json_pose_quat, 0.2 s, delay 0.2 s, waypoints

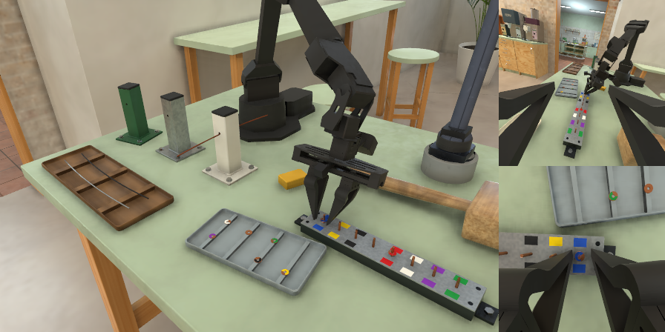R 327 -88 33, 31 -1 -95, 10 -99 4, 23. L 327 202 204, 17 -98 -7, -98 -17 11, 66. Camera 758 180 419, -61 -62 -50, -69 72 -5
{"right": {"position": [0.327, -0.088, 0.033], "rotation": [0.013, 0.986, 0.052, 0.159], "gripper": 0.023}, "left": {"position": [0.327, 0.202, 0.204], "rotation": [0.467, 0.583, -0.442, 0.497], "gripper": 0.066}}

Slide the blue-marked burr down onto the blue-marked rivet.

{"right": {"position": [0.327, -0.087, 0.045], "rotation": [0.012, 0.986, 0.052, 0.159], "gripper": 0.022}, "left": {"rotation": [0.466, 0.584, -0.442, 0.497]}}
